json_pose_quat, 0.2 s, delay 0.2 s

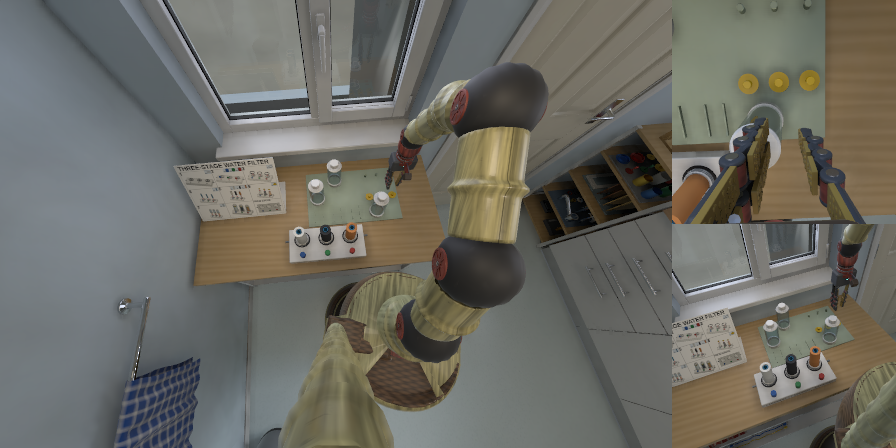R 590 65 221, -1 1 -100, 29 -96 -1, 30. Camera 34 204 1065, 35 7 -93, 20 -98 0
{"arm": {"position": [0.590, 0.065, 0.221], "rotation": [0.003, -0.989, -0.145, 0.003], "gripper": 0.030}}

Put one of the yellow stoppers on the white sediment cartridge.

{"arm": {"position": [0.645, 0.029, 0.161], "rotation": [0.000, -0.989, -0.145, -0.001]}}
